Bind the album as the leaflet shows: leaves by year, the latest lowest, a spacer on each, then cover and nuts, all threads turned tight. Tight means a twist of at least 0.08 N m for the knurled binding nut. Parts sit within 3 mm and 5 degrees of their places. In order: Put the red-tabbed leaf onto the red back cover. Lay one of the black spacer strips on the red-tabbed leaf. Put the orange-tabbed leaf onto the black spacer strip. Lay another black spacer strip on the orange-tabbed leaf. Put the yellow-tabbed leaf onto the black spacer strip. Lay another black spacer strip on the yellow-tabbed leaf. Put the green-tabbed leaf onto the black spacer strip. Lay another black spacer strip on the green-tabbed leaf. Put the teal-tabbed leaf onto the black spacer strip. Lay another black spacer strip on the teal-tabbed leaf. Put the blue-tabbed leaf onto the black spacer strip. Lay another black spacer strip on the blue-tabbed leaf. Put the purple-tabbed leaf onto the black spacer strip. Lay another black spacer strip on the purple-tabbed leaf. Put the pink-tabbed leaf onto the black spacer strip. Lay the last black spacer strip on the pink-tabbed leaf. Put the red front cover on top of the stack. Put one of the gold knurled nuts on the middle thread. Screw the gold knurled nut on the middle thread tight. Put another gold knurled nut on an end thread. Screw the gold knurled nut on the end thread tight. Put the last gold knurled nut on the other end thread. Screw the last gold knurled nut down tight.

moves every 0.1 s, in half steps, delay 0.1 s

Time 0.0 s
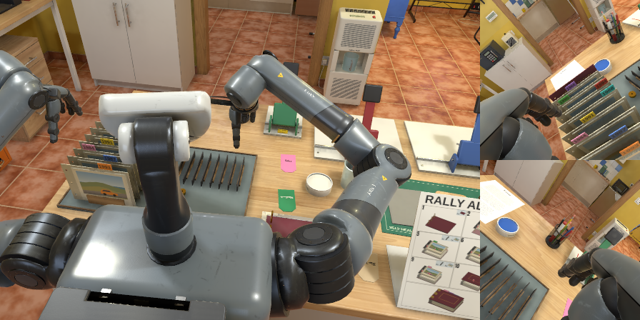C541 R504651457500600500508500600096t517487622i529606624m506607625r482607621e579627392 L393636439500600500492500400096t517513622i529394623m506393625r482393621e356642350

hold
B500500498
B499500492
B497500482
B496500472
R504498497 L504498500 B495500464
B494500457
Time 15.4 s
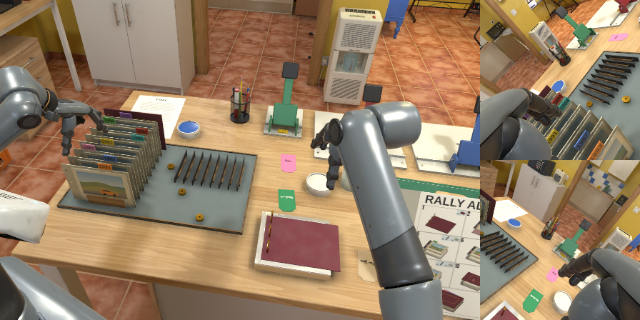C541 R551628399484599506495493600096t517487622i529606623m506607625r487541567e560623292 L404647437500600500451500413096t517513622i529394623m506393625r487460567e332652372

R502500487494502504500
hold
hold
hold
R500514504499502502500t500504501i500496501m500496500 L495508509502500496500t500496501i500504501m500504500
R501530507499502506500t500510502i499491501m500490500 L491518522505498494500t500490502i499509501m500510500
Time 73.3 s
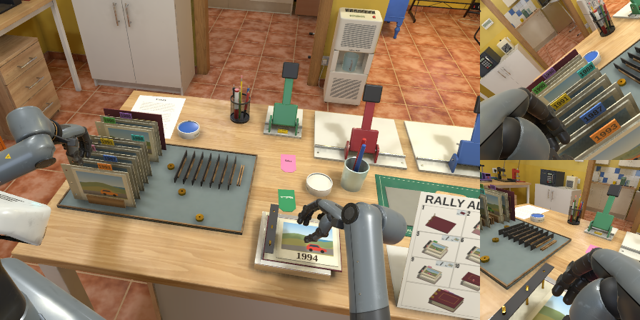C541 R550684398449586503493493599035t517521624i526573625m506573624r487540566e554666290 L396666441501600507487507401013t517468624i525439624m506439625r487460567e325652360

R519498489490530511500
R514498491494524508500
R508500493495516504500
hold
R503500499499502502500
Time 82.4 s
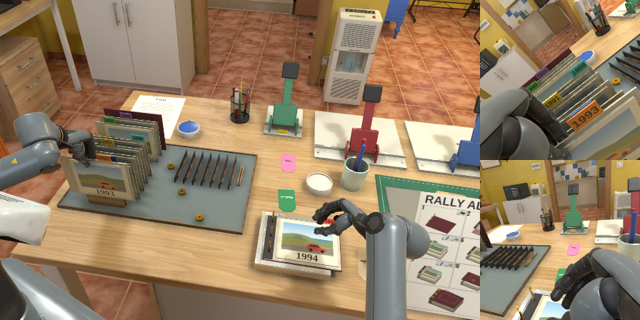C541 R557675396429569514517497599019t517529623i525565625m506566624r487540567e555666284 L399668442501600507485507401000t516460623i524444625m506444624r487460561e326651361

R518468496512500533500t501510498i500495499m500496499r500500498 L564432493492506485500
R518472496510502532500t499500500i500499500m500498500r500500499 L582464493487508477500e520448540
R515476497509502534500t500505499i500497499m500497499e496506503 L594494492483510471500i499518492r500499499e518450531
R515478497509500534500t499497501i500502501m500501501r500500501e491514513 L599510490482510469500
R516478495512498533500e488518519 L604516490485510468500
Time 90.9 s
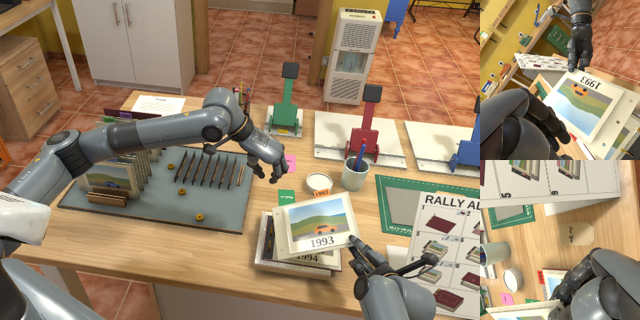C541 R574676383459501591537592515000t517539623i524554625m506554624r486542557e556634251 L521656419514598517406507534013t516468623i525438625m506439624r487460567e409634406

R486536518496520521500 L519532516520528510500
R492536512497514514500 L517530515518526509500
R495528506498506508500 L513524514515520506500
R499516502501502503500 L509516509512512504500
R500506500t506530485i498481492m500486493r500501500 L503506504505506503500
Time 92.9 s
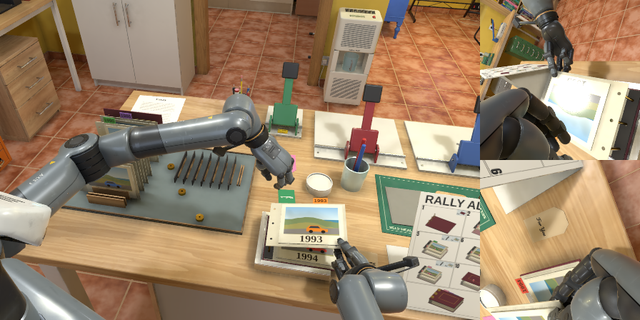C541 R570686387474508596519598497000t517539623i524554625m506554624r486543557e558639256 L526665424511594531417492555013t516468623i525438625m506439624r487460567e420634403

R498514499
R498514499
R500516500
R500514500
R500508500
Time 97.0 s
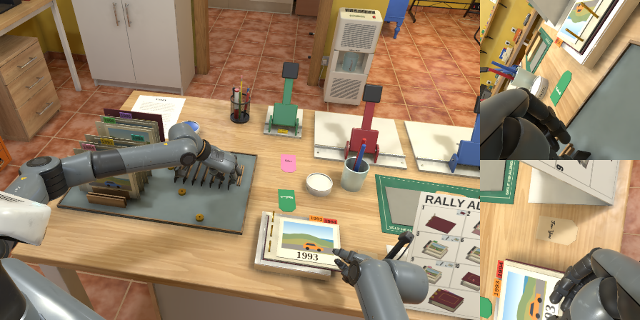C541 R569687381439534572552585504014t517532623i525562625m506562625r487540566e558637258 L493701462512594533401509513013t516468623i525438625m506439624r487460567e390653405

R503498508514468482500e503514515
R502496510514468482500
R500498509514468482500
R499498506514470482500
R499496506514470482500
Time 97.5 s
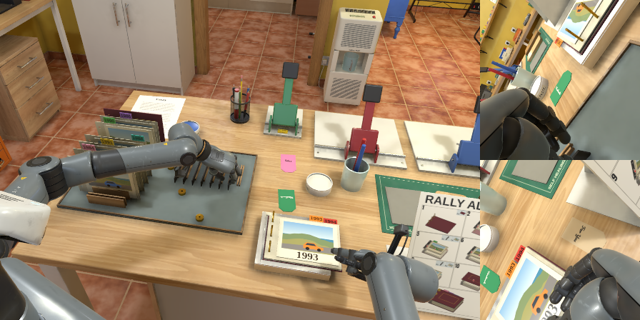C541 R568687383425537555560574531014t517532623i525562625m506562625r487540566e559642262 L493701462512594533401508513013t516468623i525438625m506439624r487460567e390653405

R497494505514470482500
R495494504515470480500
R498494504515472480500
R495494504515472480500
R495492506515472479500
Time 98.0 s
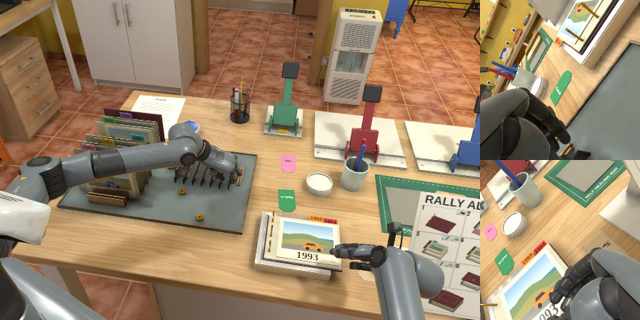C541 R568686384420545539559557556014t517532623i525562625m506562625r487540566e559647265 L493701462512594533401509513013t516468623i525438625m506439624r487460567e390653405

R492494507515472479500
R489494508515472480500
R486494511515472480500
R485492512514472478500
R483494516514474478500
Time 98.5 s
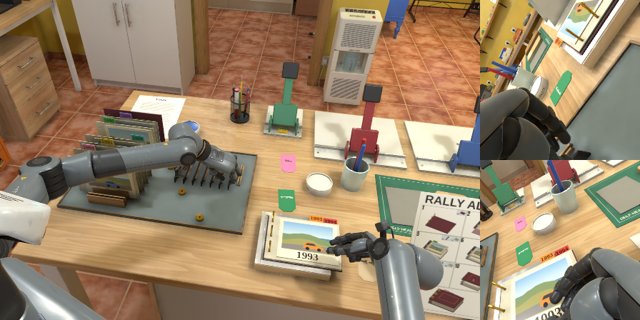C541 R565685386421557524550537578014t517532623i525562625m506562625r487540566e559651268 L493701462512594533401508513013t516468623i525438625m506439624r487460567e390653405

R480494517514474478500
R477496518515474476500
R477494518515474476500
R476494521514472478500
R475496523514474478500
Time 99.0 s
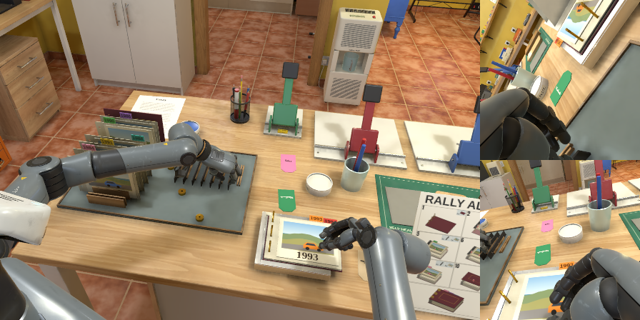C541 R560684390431571514535516592014t517532623i525562625m506562625r487540566e559653273 L493701462512594533401508513013t516468623i525438625m506439624r487460567e390653405

R473496522514476478500
R474496520514476478500e502500519
R478496516510482485500
R488498510505490489500
R495500504503496495500
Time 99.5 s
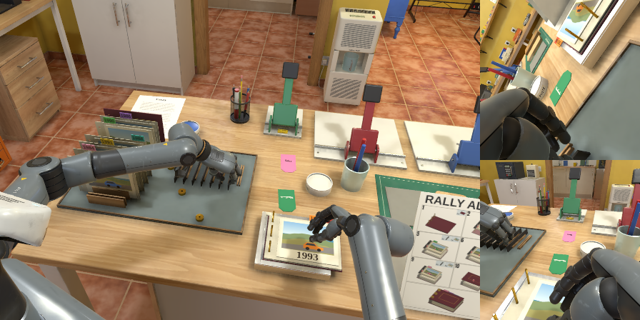C541 R554683395443581509516501599014t517532623i525562625m506562625r487540566e559655279 L493701462512594533401509513013t516468623i525438625m506439624r487460567e390653405

hold
hold
L501508503
L504518506
L506530510499500497500
L507536513
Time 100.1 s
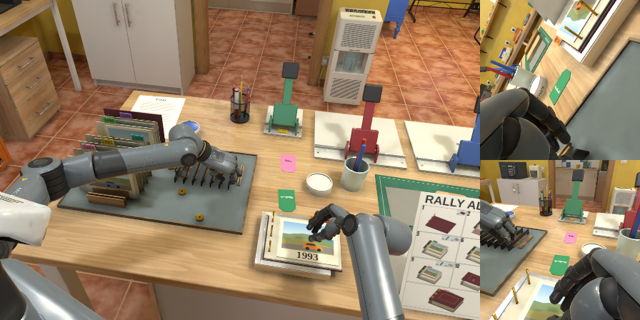C541 R553683396444582509516500599014t517532623i525562625m506562625r487540566e559655280 L493703462512594533401509513013t516468623i525438625m506439624r487460567e391654405

L505532512
L505522507
hold
L500502500
Lt501498500i500505499m500502500
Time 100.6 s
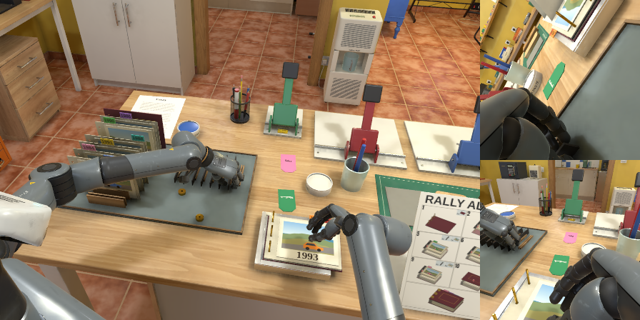C541 R553683396444582509516500599014t517532623i525562625m506562625r487540566e559655280 L495710465513594532401510512013t516468623i525438625m506439624r487460567e394657404

Lt500495500i499507499m500505500
hold
Lt500496500i500504500m500505500
Lt500496500i500504500m500505500
Lt500496500i500504500m500505500
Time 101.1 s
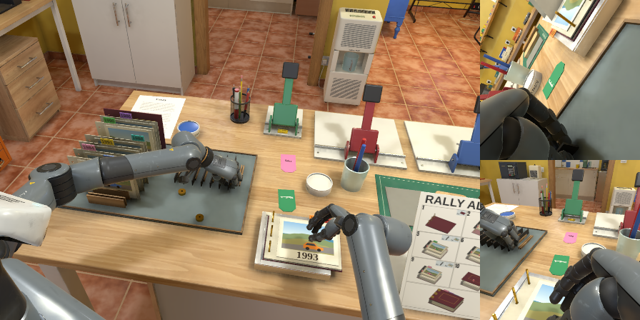C541 R553683396444582509516500599014t517532623i525562625m506562625r487540566e559655280 L495710465513594532401510512002t516463624i524445624m506444625r487460567e394657404

Lt501494498i500502499m500502499
Lt503481492i499508496m500507495r500500497
Lt504470485i499513493m500512492
Lt505470485i499515493m500514492r500500497
Li499516493m500515492r500500497
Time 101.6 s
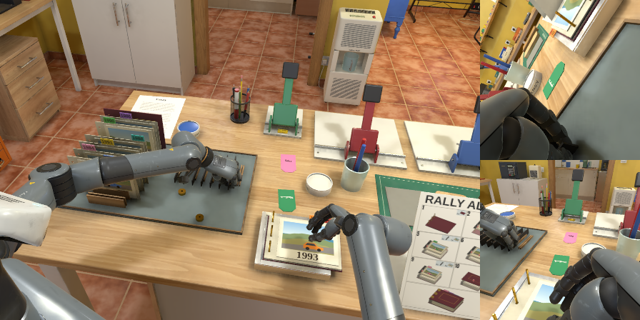C541 R553683396444582509516500599014t517532623i525562625m506562625r487540566e559655280 L495710465513594532401510512000t516460623i524446624m506446624r487460564e394657404

Lr500500497
R497498501t500497500i500503500m500503500 Lr500500497
R494494504504496500500t500492500i501509500m500509500 L500494500t505471485r500500497
R488490510509492500500t500489500i501511500m500511500 L500486500
R482484518515486497500t500492500 L500470500r500499498
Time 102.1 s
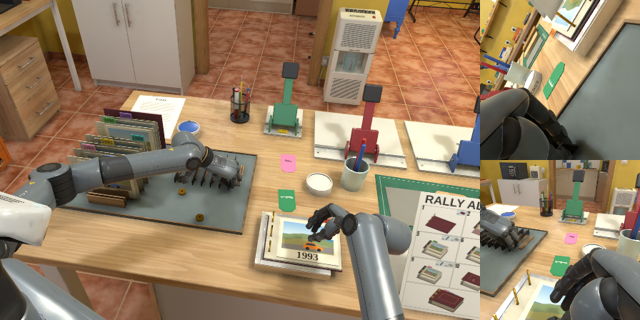C541 R553683396444582509514499599020t517529623i525565625m506565625r487540566e559655280 L495710465513594532401510513000t516460623i524447624m506446624r487460560e394657404

R474476525522480496500 L501456498
R468472526526476498500 L503442490498502495500
R467472528527476496500 L506438479497504489500i499517492r500499499e478478504
R468472526527476496500 L512454459492508480500
R471474526527476496500 L518474444490514472500
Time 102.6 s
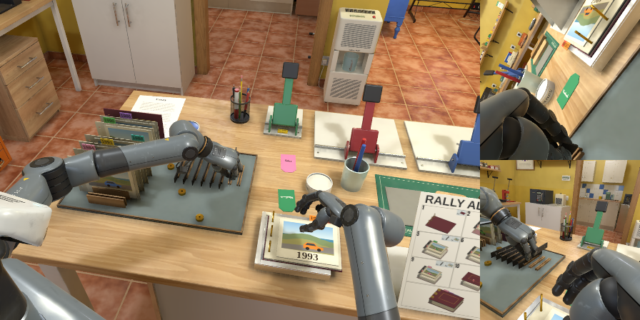C541 R546677403444582515496479598036t517521623i526573625m506573625r487540566e558659286 L496697462518593531402514514000t516459623i524446624m506446624r487459558e391652405

R472478524527474496500 L522486435489516469500
R476480521529476497500 L524486431489516469500
R478482520529476497500 L526482423490518468500
R479482519527476496500 L525474421490518468500r500499499
R477482518527476496500 L527468417489518469500
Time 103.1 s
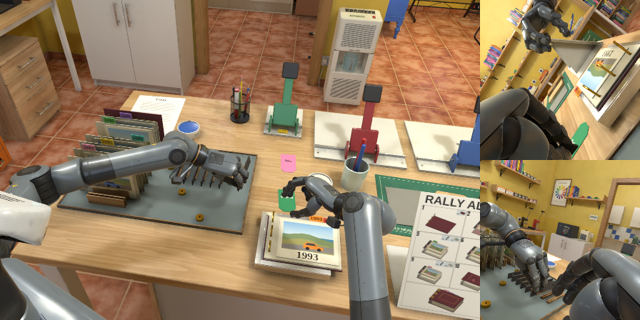C541 R539671409443579523473456585036t517521623i526573625m506573625r487540566e554664294 L503691445546587519412541525000t516459623i524446624m506446624r487458557e383659402

R478482516528476494500 L526462414490518470500
R480482517528476494500 L522456414491518469500
R480480517528476494500 L515454418491518469500
R479480519528476494500 L505454424491518469500
R479480519527476496500 L499456436493516470500
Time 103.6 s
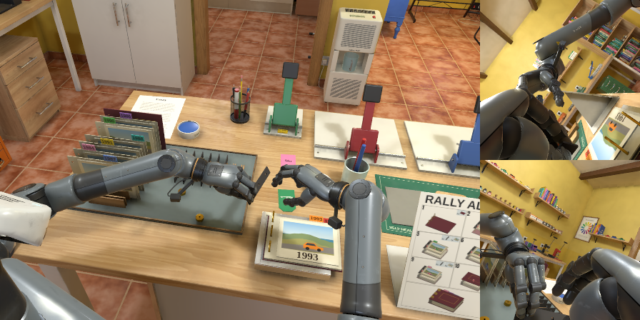C541 R533666414441576529452439563036t517521623i526573625m506573625r487540566e550667305 L510679422571570504433566533000t516459623i524446624m506446624r486457556e380670397

R479482519525478495500 L504474457495510479500e505532482
R477486518523480494500 L514492473497506487500e512518490
R481494515518484496500 L513500489
R486500511513490497500
R491502504 L500500500498500499500
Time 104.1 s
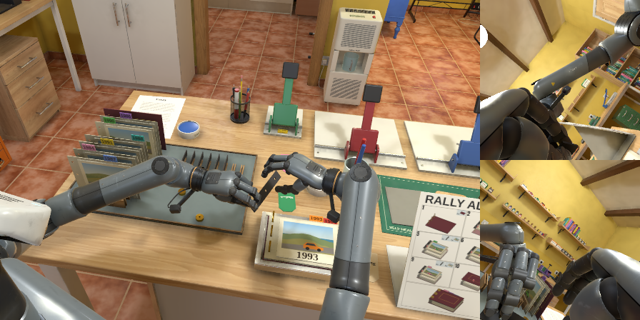C541 R527662419439571534439430537036t517521623i526573625m506573625r487540566e545665316 L512673411582557496448577536000t516459623i524446624m506446624r486457556e381677393

hold
R500500500
hold
R500502500
R505508496502500501500
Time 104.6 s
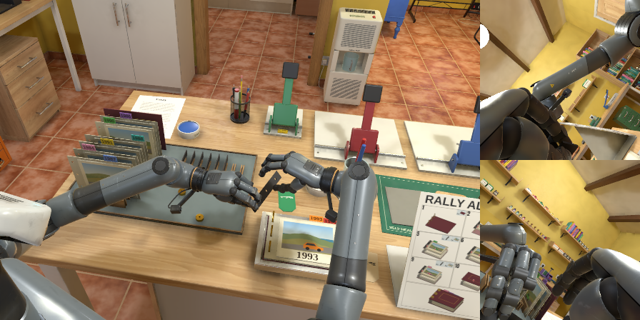C541 R526662420438571535438429534036t517521623i526573625m506573625r487540566e545665317 L512673411582557495448578535000t516459623i524446624m506446624r486457556e381678392

R508516493504502502500
R512528490505504503500
R511536492505506503500e502522479
R496536500504504502500e497518487
R481530511e491514500
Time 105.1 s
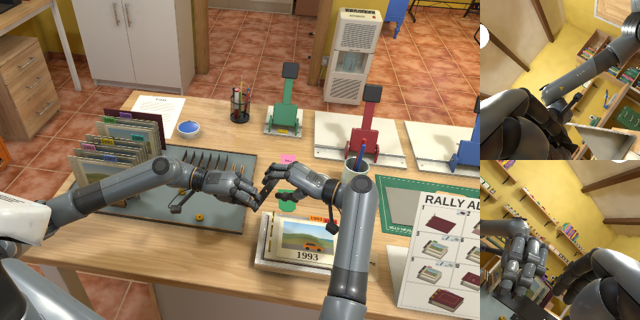C541 R528669418438568539441427534036t517521623i526573625m506573625r487540566e545669313 L512673411582557495448578535000t516459623i524446624m506446624r486457556e381678393

R477524515e488510505
R483516511e493506505
R491508504
hold
hold
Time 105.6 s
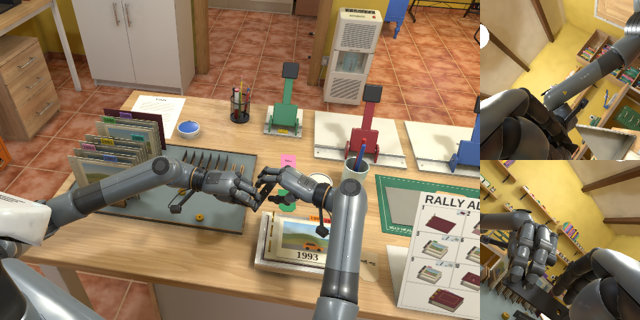C541 R524674421438568539441427533036t517521623i526573625m506573625r487540566e543671314 L512673411582557495448578535000t516459623i524446624m506446624r486457556e381678393

Rt500504500i500497500m500497500 Lt506472486i499518492
Rt500506500i500495500m500495500
Rm500495500
Rt500504500i500495500m500495500
Rt500504500i500495500m500495500
Ri500495500m500495500
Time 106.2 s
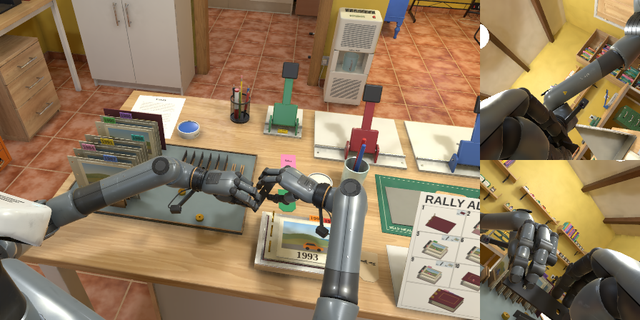C541 R524674421438568539440427533025t517527623i525568625m506568625r487540566e543671314 L512673411582557495448578535000t517460623i524446625m506447624r486457556e381678393

Rt500499500i500495500m500499500
Rt500503499i500499499m500499499
Rt501508498i500498499m500497499r500500498
Rt501511498i500497499m500496499r500500497
Rt501509498m500496498
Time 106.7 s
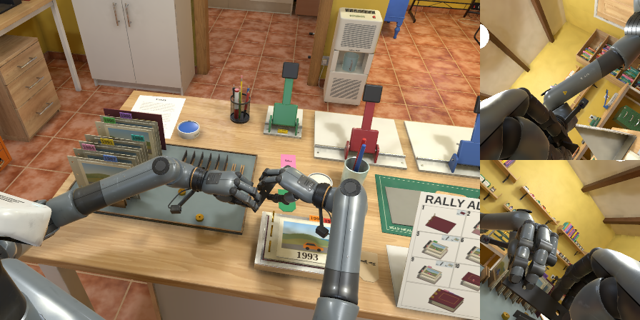C541 R524674421438568539440427533021t517527623i525565624m506565625r487540566e543671314 L512673411582557495448578535000t517460623i524446625m506447624r486457556e381678393

Rt501509498i500495499m500495498r500500497
Rr500500497
hold
Rr500500497
Lt503478490i499514493m500510494
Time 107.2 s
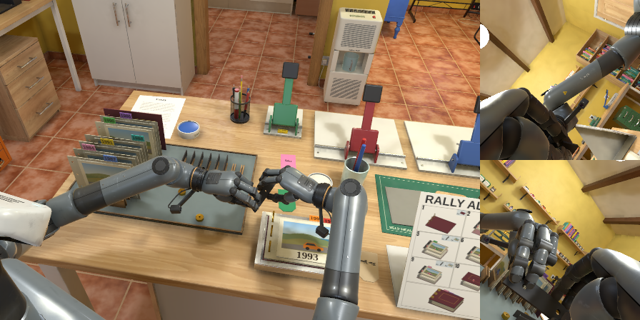C541 R524674421438568539440427533020t517529623i525565625m506565624r487540561e543671314 L512673411582557495448578535000t517460623i524446625m506447624r486457556e381678393

Lt501492497i500505498m500504498
Rr500501498 Lt500501500i500499500m500499500
Lt500501500i500499500m500499500
Lt500501500i500498500m500498500
Rr500501499 Lt500501500i500498500m500498500
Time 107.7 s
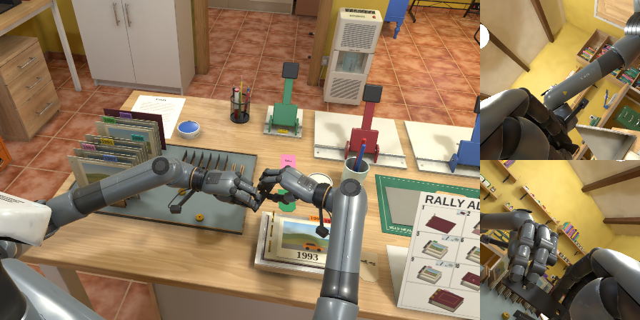C541 R524674421438568539440427533020t517528623i525565625m506565624r487541558e543671314 L512673411582557495448578535001t517462623i524445625m506445624r486457556e381678393

Lt500505500i501494500m500494500r500501502
Lt500506500r500501505
Lt500504500r500503506
Lr500502506
Lr500501505
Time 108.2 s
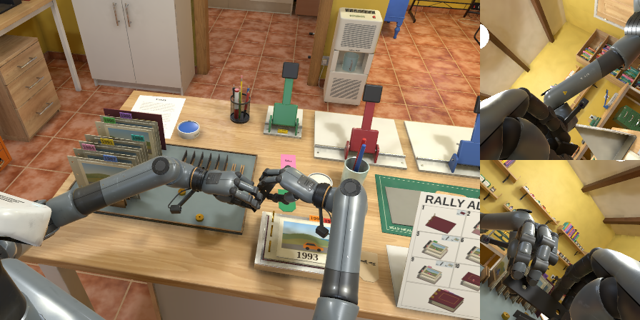C541 R524674421438568539440427533020t517528623i525565625m506565624r487542557e543671314 L512673411582557495448578535012t516468623i525439625m506439624r487459561e381678393

hold
Lr500500502
hold
Lr500500501
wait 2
L488488505500500504500
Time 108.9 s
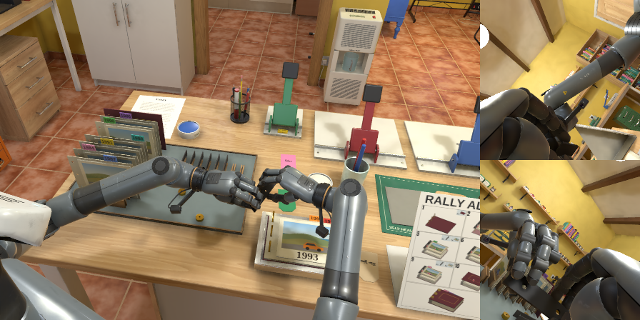C541 R524674421438568539440427533020t517528623i525565625m506565624r487542557e543671314 L512673411582557495448578535013t516468623i525438625m506439624r487460567e381678393

L478478511501498512500
L478472520502496523500
L485472528501496534500
R502502496500498496500 L496474534500494538500
R505504496497496489500 L503478533500494538500
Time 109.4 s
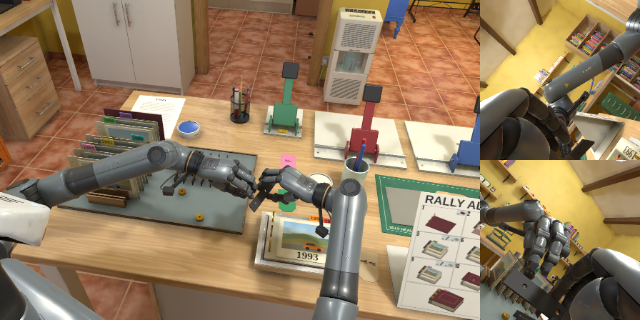C541 R524674421439568539440427533020t517528623i525565625m506565624r487542557e543671314 L507667416569572497433566534013t516468623i525438625m506439624r487460567e378666399

R505508491492490480500 L506480532500494538500e530422529
R504510488490486475500 L508482533500492538500
R503512486490486470500 L509482534502492539500
R506514485489486469500 L512484533502494539500
R506516485489486469500 L515484532500494538500
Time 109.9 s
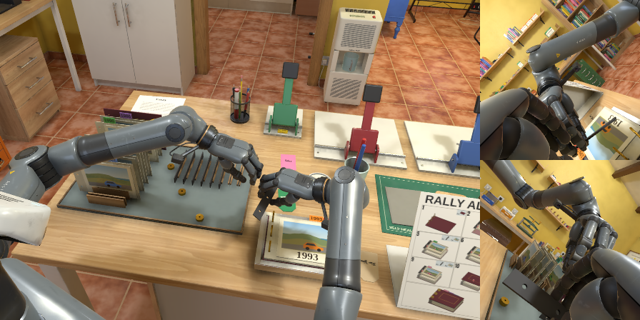C541 R525677418451583528423444531020t517528623i525565625m506565624r487542557e544666316 L509663425540592499412538530013t516468623i525438625m506439624r487460567e387646406

R505518487489486469500 L516486531500494538500
R505518487491486469500 L516486531503494538500
R506516485491486469500 L516486531504494536500
R504520484489486469500 L513490523501494528500
R503524486489486469500 L509494514502496519500
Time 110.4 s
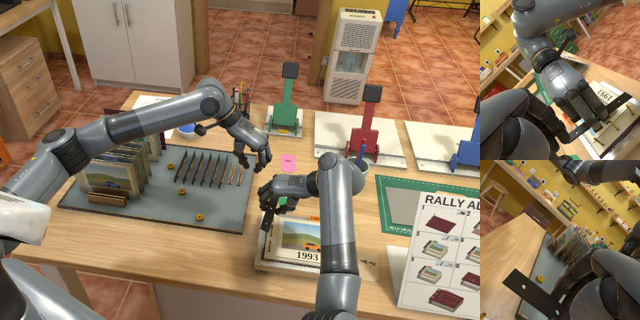C541 R528682413475596514407472524020t517528623i525565625m506565624r487542557e546660319 L512660433506600500403506525013t516468623i525438625m506439624r487460567e407633406

R502528487490486472500 L503496508502498510500
R501530489492488476500
R500526491495492484500
R500516496497496492500
R501508498
